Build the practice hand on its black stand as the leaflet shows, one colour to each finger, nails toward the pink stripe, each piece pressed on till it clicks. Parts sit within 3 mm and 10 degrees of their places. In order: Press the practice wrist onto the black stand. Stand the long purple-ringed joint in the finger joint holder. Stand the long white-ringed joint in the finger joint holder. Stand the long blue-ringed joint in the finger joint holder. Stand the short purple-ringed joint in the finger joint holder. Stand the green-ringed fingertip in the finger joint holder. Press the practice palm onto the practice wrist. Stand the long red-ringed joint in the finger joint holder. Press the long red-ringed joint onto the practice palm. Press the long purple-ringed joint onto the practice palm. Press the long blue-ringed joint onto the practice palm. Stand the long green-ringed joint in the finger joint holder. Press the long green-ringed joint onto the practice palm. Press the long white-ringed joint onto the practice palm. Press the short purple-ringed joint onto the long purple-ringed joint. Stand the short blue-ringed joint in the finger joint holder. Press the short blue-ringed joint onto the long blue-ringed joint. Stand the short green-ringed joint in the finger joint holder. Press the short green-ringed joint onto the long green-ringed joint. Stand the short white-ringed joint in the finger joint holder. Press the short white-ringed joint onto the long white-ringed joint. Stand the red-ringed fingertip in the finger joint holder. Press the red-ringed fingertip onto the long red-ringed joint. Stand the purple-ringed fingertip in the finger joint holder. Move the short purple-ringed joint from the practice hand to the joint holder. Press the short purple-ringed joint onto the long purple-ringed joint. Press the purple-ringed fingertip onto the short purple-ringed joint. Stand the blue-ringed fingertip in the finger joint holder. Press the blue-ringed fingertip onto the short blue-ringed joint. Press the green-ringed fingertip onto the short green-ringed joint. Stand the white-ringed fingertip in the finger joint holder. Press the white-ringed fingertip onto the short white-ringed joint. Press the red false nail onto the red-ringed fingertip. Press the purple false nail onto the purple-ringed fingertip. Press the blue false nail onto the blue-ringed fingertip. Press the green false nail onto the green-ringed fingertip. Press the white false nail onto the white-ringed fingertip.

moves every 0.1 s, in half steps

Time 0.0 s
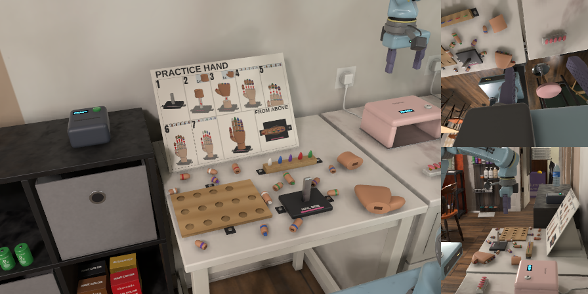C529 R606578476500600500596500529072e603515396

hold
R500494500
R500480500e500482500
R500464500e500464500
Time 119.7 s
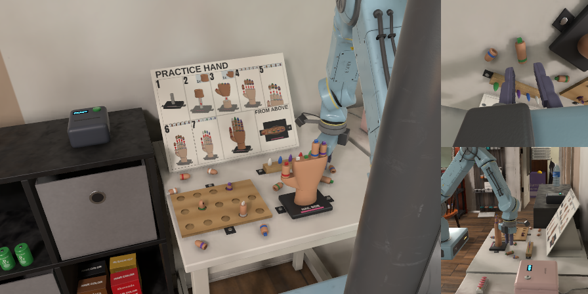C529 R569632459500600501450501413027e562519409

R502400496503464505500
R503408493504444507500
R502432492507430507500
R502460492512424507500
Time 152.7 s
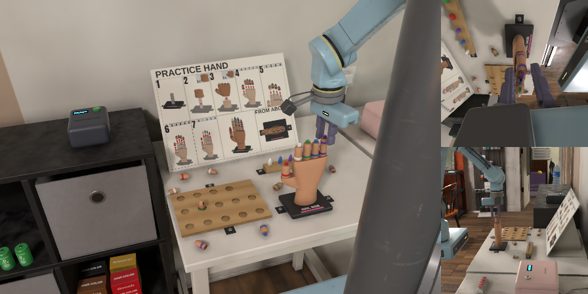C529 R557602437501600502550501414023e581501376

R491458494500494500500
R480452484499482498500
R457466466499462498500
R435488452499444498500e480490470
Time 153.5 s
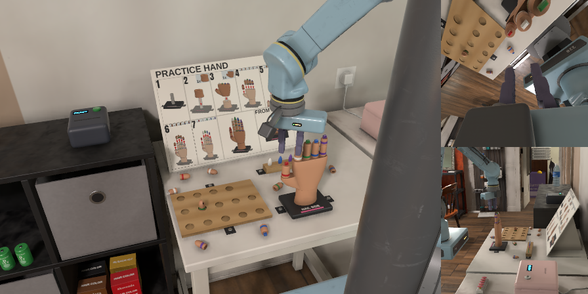C529 R530603417501600501597499474023e573498369

R427592447498436501500e494532597
R443594456498450501500e481540606
R464598474498468501500e462544599
R481604486500482500500e447546587
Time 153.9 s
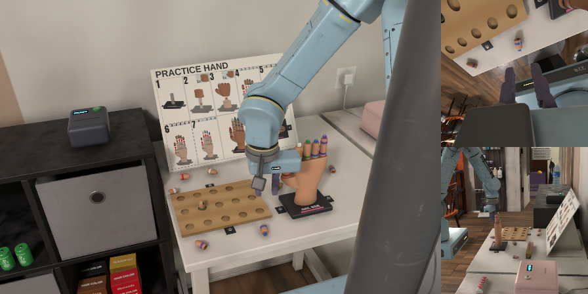C529 R520624409500600500600500508023e568506391

R494594494
R499582498
R501556502
R501530502
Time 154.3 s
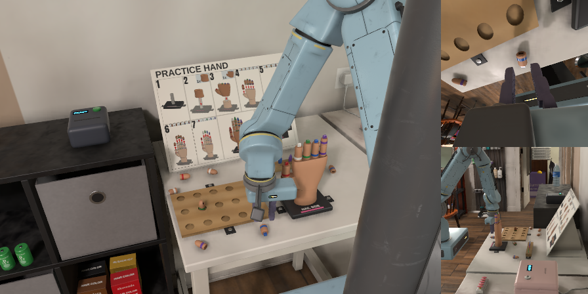C529 R519639408500600500600500509023e556515402

R501510502
hold
hold
R500500500
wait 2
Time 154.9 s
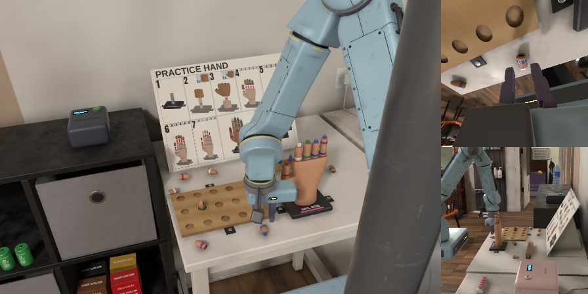C529 R519640408500600500600500509023e555516403

R502504499
R505510497498500501500
R504522495
R502534496
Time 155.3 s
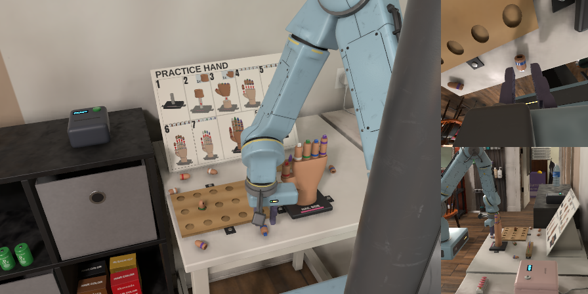C529 R520642408500600500600500509023e553517404

R499532498
R500520500500500500490
R501510502
R500504500
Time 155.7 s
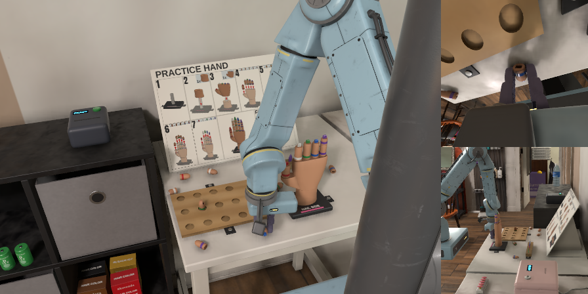C529 R520648408500600500600500509016e548520406

R500500500500500500495
hold
R497496499500502500500
R492490498500504500500
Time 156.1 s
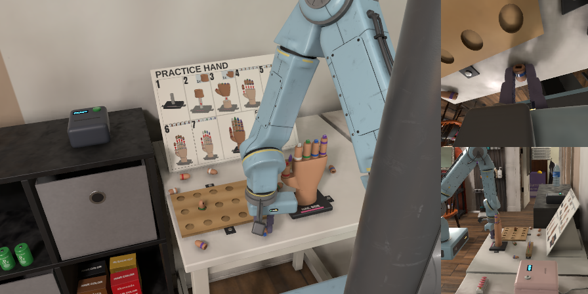C529 R520648408500600499600500508016e548520406

R473488489500516500500
R450490478500528500500e472498487
R433494470500536500500e457502485
R430498469500538500500e450506485
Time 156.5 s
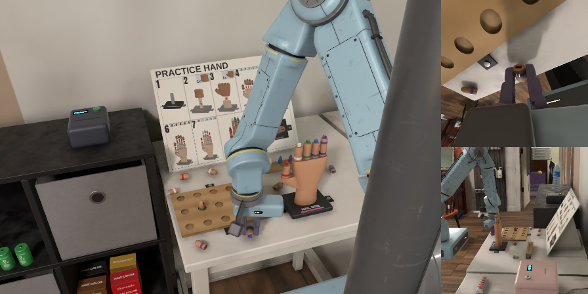C529 R510645403500600500599500490016e543519403

R447500477500530500500e459506488
R471502488501516502500e477504494
R488506496499506503500e487504499
R497510499e489506502
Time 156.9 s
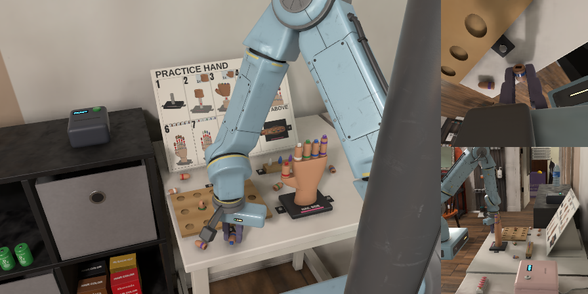C529 R503646400499600500597500475016e536520402

R500510500500500500500e489506502
R500506500
hold
hold
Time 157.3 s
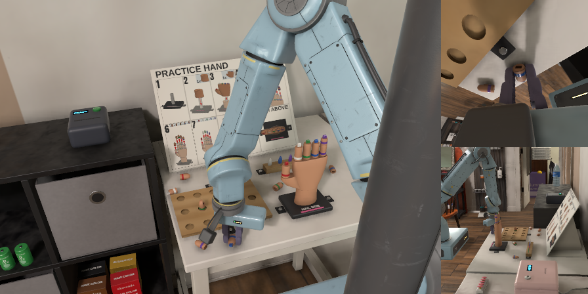C529 R502647400499600500597500475016e535521402

R500502500500500500510
hold
R500500500
hold
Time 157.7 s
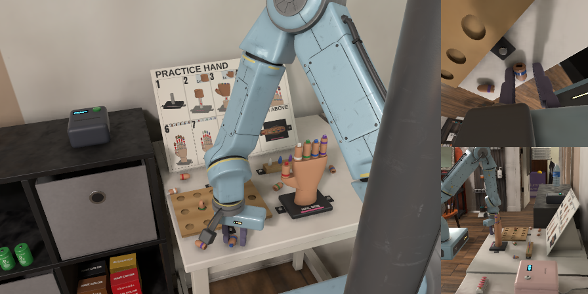C529 R502648400499600500597500475026e535521402

hold
R497500502
R496496501
R497488499503500498500
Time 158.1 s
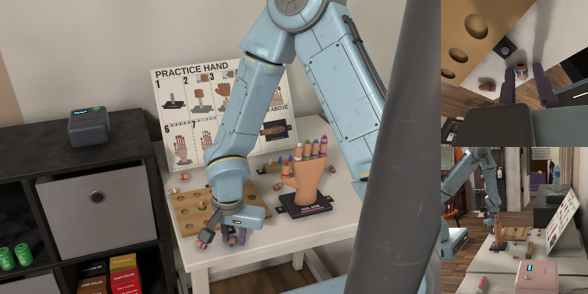C529 R502647400500600500597500475026e535521402

R498478497512500497500
R496472491526500493500e470470436
R497470485540500488500e459474426
R496480483547500488500e450490437
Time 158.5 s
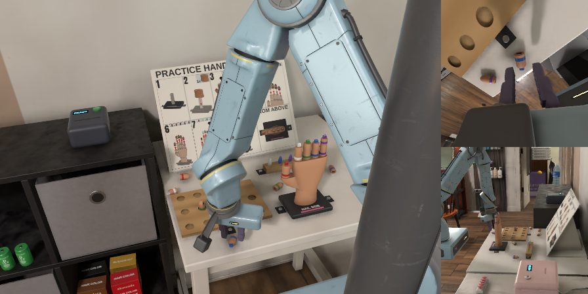C529 R502641398506597522597500475026e530516391

R494488483552500488500e438504445
R493492485543502489500e440512456
R496494491529502493500e458510468
R499498498515500497500
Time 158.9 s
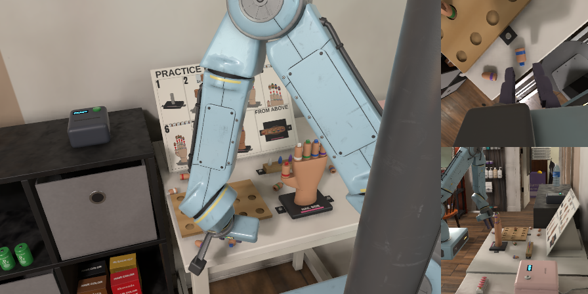C529 R501640396512587547597500474026e519517381

R499500498
hold
hold
hold
R502506503
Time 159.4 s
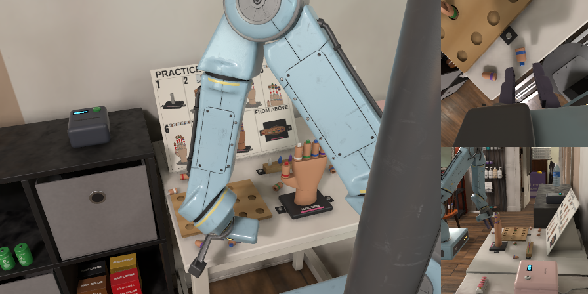C529 R501640396512587548597501475026e517518380

R503514505
R505526511
R506532517501502497500
R505528516
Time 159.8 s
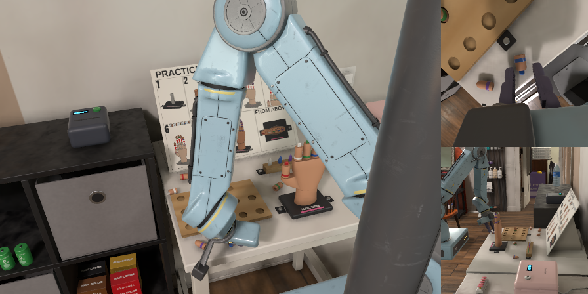C529 R502646398514587548597499474026e514522384

R504516509500500500484
R501506504
hold
hold
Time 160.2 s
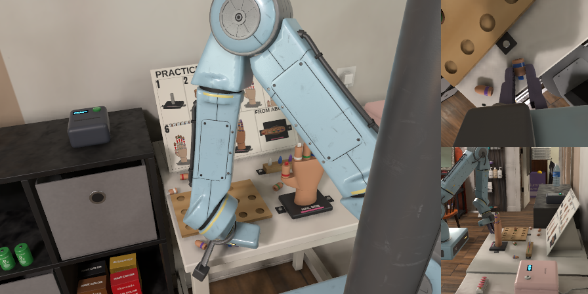C529 R502647399513587548597500474015e513524386

hold
hold
R502500499500500500490
R502494499
R501482502497500499500
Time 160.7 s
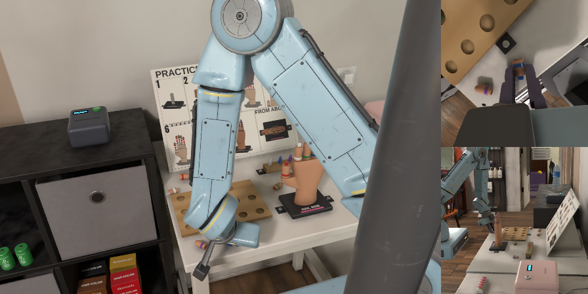C529 R502646399513587548597499474015e513523385

R503458505489498498500
R507436510482496495500
R511438514475494495500
R513450516471494492500
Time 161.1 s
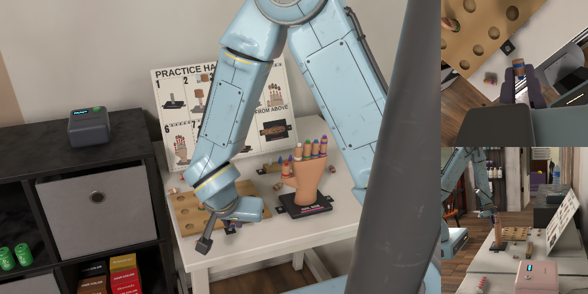C529 R503635401515591538597494477015e527513383

R511456517470492494500e578478525
R510458515468492495500e576486532
R515464519465492494500e567494533
R515472519462490493500e558504541
